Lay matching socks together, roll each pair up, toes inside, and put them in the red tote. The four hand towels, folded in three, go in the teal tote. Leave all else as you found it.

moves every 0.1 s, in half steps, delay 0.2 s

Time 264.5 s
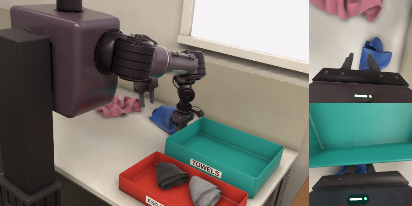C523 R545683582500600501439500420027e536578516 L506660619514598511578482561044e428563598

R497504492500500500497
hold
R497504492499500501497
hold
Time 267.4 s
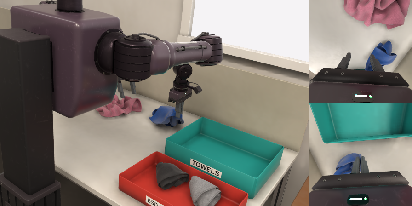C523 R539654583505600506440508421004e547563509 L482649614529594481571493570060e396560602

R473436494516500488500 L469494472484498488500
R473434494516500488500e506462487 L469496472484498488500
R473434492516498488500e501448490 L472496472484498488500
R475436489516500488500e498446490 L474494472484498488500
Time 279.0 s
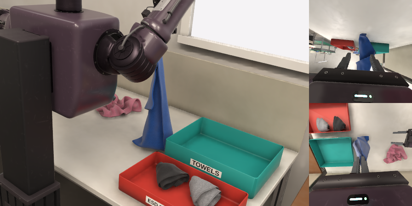C523 R512583561502600500419501559004e531504487 L463647591570547446561500579060e359570589

hold
hold
hold
hold
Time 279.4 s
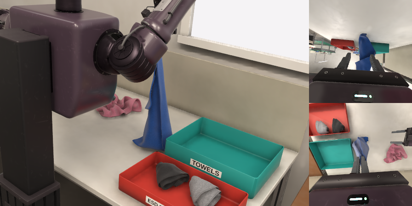C523 R511583561500600500420500561004e532504487 L462647591570547446561500579060e359570589

hold
hold
hold
hold
hold
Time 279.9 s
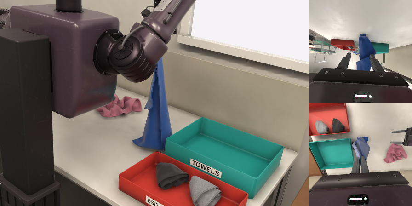C523 R511583561500600500420500561004e532504487 L462647591570547446561500579060e359570589

hold
hold
hold
hold
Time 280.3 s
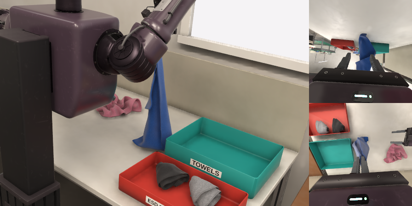C523 R511583561500600500420501560004e532504487 L462647591570547446561500579060e359570589

hold
L500494497
Re500492503 L500490497e503490503
R501500496e503486506 L500484497e506482503
Re508486510 L501478496e506478503
Re512486511 L501472496e504476501
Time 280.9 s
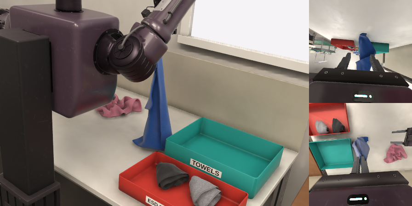C523 R512582561500600500420501561004e532502487 L462646591570547446561500579060e359568589

R500500497e511484512 L500468497e503470503
Re512482514 L500464497e503466503
Re519488517 L500460497e503464503
Re526494518 L500458497e503462503
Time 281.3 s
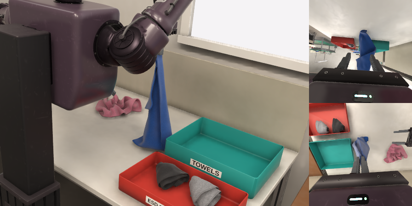C523 R512583561500600500420500561004e534500488 L462641591570547446561500579060e359563589

Re528498520 L500458497e503462503
Re527500521 L500458497e504460504
Re522498520 L500458497e506460503
Re519496517 L500460497e506462503
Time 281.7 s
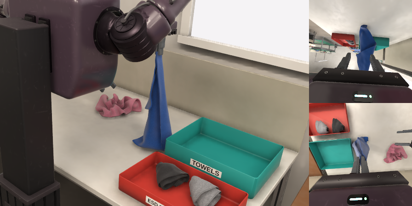C523 R511583561500600500420500561004e539498492 L462632591570547446561500579060e359555589

Re518498516 L501464496e506464503
Re515498513 L501466496e506468503
R500496497e511498512 L500468497e506474503
Re508498510 L500474497e504478501
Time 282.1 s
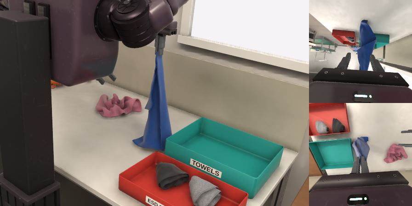C523 R511583561500600500420500561004e544497495 L462623591570547446561500579060e359546589

Re505498507 L500482497e506484503
L501488496e504494501
L501492496e504498501
L500496497
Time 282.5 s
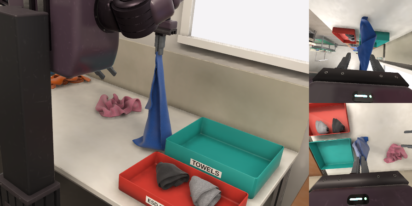C523 R512583561500600500420500561004e546496497 L462618591570547446561500579060e359540589

hold
hold
hold
hold
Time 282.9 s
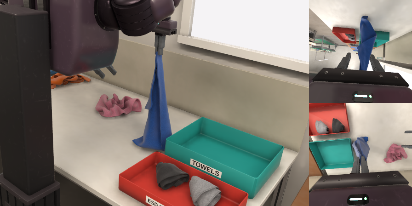C523 R511583561500600500420500561004e546495497 L462617591570547446561500579060e359540589

R501498501 L502500489501494499486
R502498507503502500500 L503502479501484499500
R501498514 L506504470501476499500
R500496518503500500500 L508502464500470497500
R501498520504500498500 L509504463500468497500
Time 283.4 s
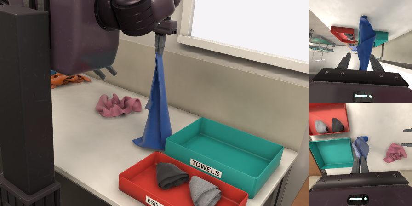C523 R512583562500600500421500561004e545496498 L463618589573547450557500582060e356540587

R503498521 L511504461500468497500
R504498520 L514504464500468497500
R504500520503500497500 L514504467500466497500
R501500520 L515504468498466496500
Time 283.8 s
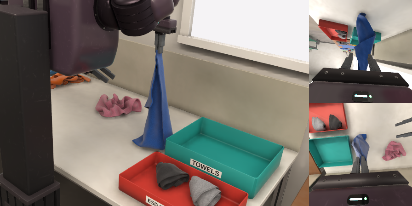C523 R512582567501600502421500561004e543496501 L465619581583545468536499593046e350539582

R500498518504500498500 L515504471498468496500
R501498517 L515504471500468497500
R504498517503502500500 L518504471501468499500
R501498517503502500500 L521504473500468497500
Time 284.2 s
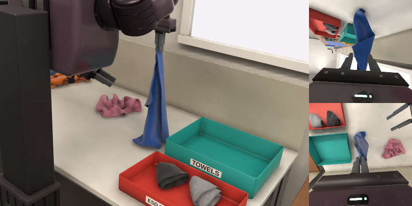C523 R512583572503600504420500560004e541496504 L468620575590543490512500599046e348540580

R501498517504500498500 L523504478501466496500
R499498516 L523504480501466496500e541556518
R501498514 L525504482500468497500e547564513
R501498514501500499500 L528502484501468499500
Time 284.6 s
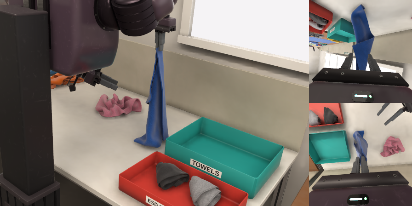C523 R512583577504600505421500561004e539497506 L473622570590541512487499599046e353549582

R501498514 L526504483503468500500
R499498513503500500500 L526504483501466499500
R499498513 L528504484501466499500
R499498513503502500500 L530502481501468499500
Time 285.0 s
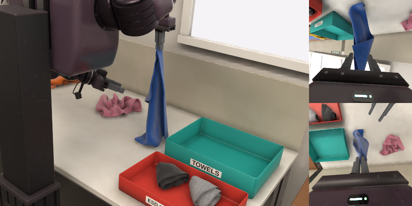C523 R512583581505600506420500561004e536497509 L478623567585540534463499593046e364565583

R501498511 L529502483501468499500e560596433
R501498511501500499500 L530502484501466499500e555594412
R499498510501500499500 L530502484503466500500e552586394
R499498510 L532500486504466498500e541576370
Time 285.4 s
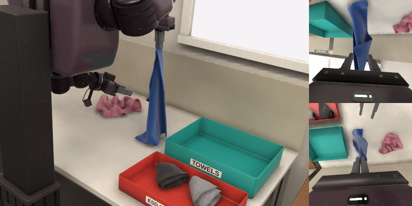C523 R512583585505600507421499561004e534498511 L485624564575539554441500581046e377586573

R499498510503500500500 L532502488503466497500e536562352
R499498510 L532504491501466499500e543544350
R499498510501500499500 L532502491503468500500e555526364
R499498507 L528502493503474500500e553510397
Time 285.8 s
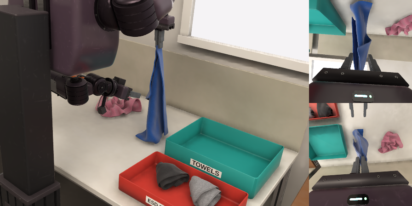C523 R512582588505600508420499561004e532498513 L492625561559538571423500563046e387602545

R499498504 L520502496501482499500e542502430
L510500498e524500465
L501498499500498500500
hold
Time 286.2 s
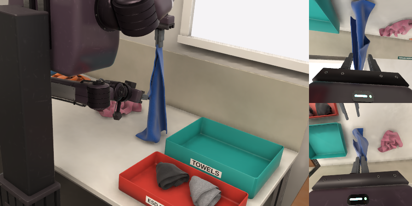C523 R512582590506599509420500560004e530498514 L498626560543537582412500547046e398605522

hold
R499498499
hold
L499498499
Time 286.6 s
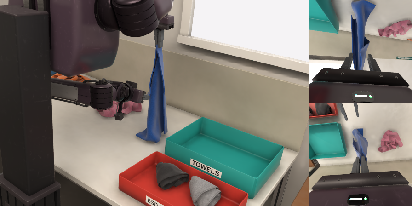C523 R512582590506599509420500560004e530498514 L498626560542538582411500546046e398605520

L497498500
hold
hold
L499500499
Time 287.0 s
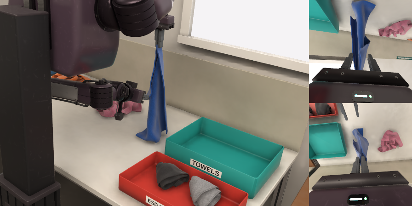C523 R512582590506599509420500560004e530498514 L498626560543538582411500546046e398605521

hold
hold
hold
hold
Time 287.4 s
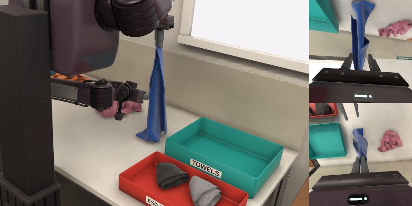C523 R512582590506599509420500560004e530498514 L498626560543538582411500546046e398605521

hold
hold
hold
hold
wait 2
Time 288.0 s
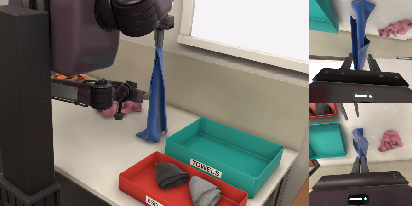C523 R512582590506599509420500560004e530498514 L498626560543537582411500546046e398605521

hold
hold
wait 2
L503500511501498499486e505498491
L510502528501496499500e509498481
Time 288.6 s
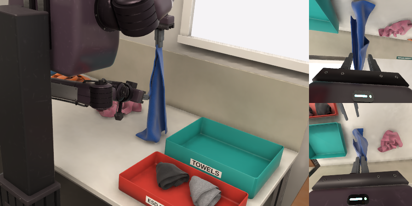C523 R512582590506599509420500560004e530498514 L498626560543537582411500546046e398605521

L515502540504494498500e517498475
L519504547504492498500e524496470
L518506546503492497500e526496475
L515508540e524498495
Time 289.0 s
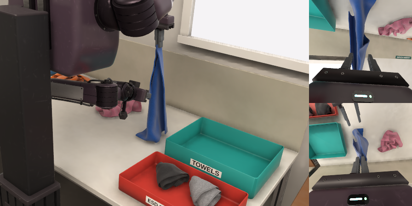C523 R512582590506599509420500560004e530498514 L500627568540535585409500542040e400605517

R497498497 L513508533501498499500
L511506529
L510508528
L510508525
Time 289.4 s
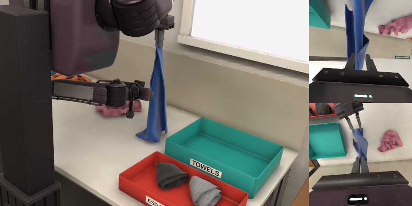C523 R512582590506599509420500560004e530498514 L504629576537534586408500539032e404605515

L508508521
L507506517
L503506511
L502504504
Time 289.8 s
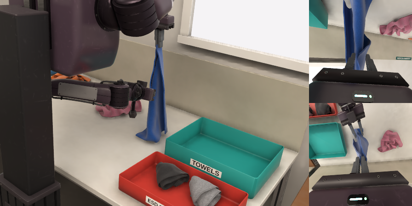C523 R512582590506599509420500560004e530498514 L506631582537534586408500539032e407605517

L500502500
hold
L499498499
hold
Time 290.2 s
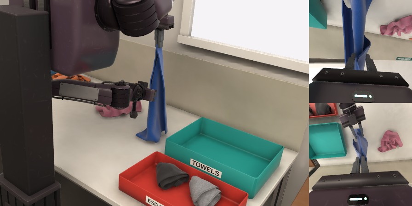C523 R512582590506599509420500560004e530498514 L507632583537534586408500539032e408605518

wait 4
L499498499500500500468
hold
hold
hold
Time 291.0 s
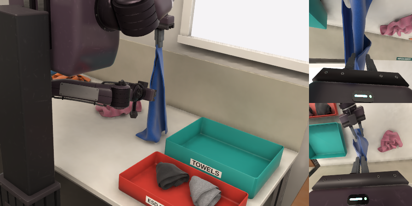C523 R512582590506599509420500560004e530498514 L507632583537534586408500539032e408605518

hold
hold
hold
hold
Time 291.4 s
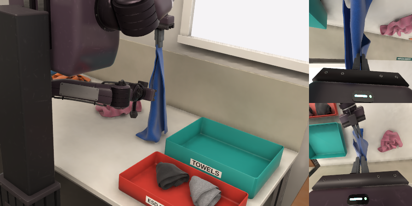C523 R512582590506599509420500560004e530498514 L507632584537534586408500539003e408605518

hold
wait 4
R501498496500496497500 L493494502499506504500
R504496496498490496500 L485486505497512506500
R505496494497486492500 L478478510495520509500
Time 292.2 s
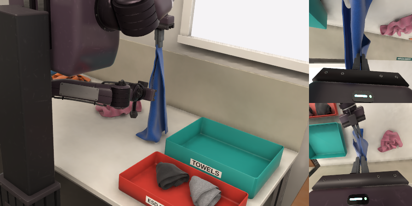C523 R512582590506599509420500560004e530498514 L507632584537534586408500539003e408605518

R510496492495482490500 L475472513494526513500
R512496492495478490500 L474468514494528513500
R514496494497476489500e485486502 L474468514494530513500
R515496492495476488500 L477468511494530513500
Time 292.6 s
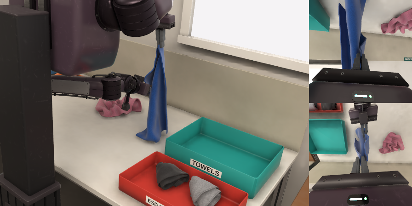C523 R514582589511599507415506552004e529497515 L503628586546540579415496552003e397605523

R515496492494478489500 L479468511494528513500
R515496492495478490500 L481468510492528512500
R518498492497478489500 L481466510494528513500
R521498492496476486500 L481466510498526517500e463482542
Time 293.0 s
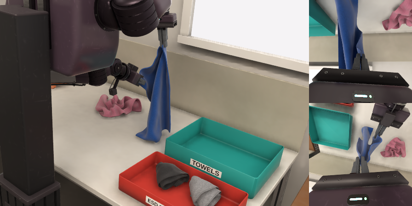C523 R517581588518598506408514536004e526494515 L498621589557550565429491569003e383603532

R521496495498474485500 L481464512504524520500
R521498495499474483500 L484462518508520524500
R524498495500474482500 L488460522511518523500
R525498496502474483500 L492456527513518525500
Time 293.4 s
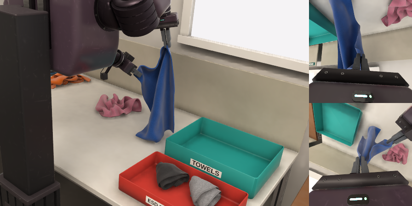C523 R522581587526596507405524518004e525492514 L494614592562558553445485582003e374600541

R528498496502474483500 L494456530513518525500
R528498499502474480500e493486493 L499458531513518525500
R528498499502474480500e493486493 L500460533513516525500
R525500499500474482500e498492493 L500462533513516525500
